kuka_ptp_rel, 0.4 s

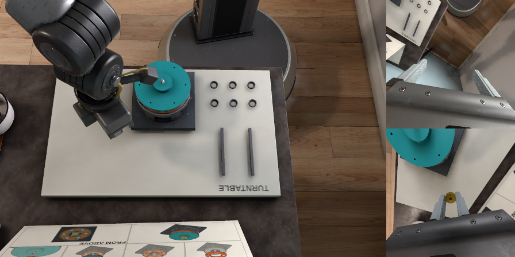R joints 105 55 -124 105 -67 2 -155, 477 -424 862, 1 0 -100, 92 40 1, 24. L joints 139 -4 -145 86 -32 52 -167, 566 79 1104, 0 0 -100, -17 98 0, 110. Torso joints 706. Camera 782 -359 1564, -35 11 -93, 22 98 3

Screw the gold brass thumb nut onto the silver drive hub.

R: PTP_REL {A1 2.53, A2 -1.74, A3 1.95, A4 12.69, A5 -2.26, A6 -1.82, A7 -2.63}
R: GRIP(0.3)
L: PTP_REL {A1 0.09, A2 0.13, A3 0.03, A4 0.22, A5 0.01, A6 -0.12, A7 0.02}
